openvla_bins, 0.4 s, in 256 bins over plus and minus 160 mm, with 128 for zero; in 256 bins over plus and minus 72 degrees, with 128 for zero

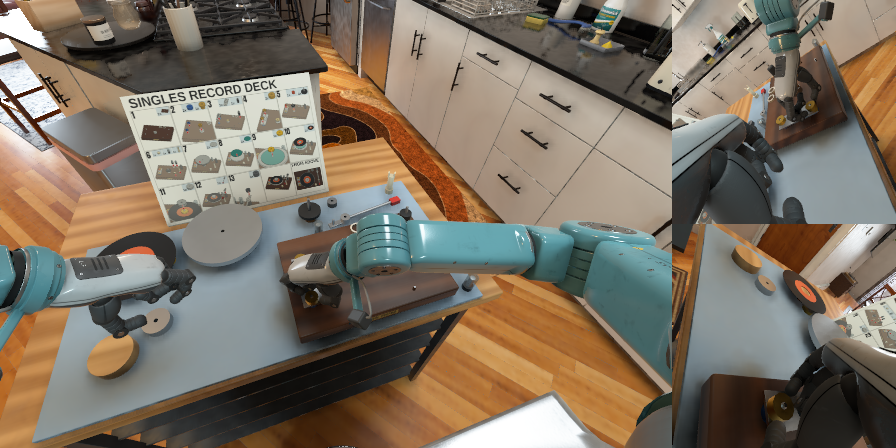R -43 137 548, 0 66 75, -93 -28 24, 17, tips 16 24 106, 17 70 108, 6 43 78. L -242 122 410, -1 66 75, -74 51 -45, 19, tips 17 -23 106, 17 -70 108, 6 -44 74. Base. Head -18 49. Camera 562, 0 -66 -75

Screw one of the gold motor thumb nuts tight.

127 128 128 128 117 115 46 128 128 128 128 128 128 128 128 128 128 128 128 128 128 128 50 128 128 128 128 128 128 128 128 128 128 128 128 128 128
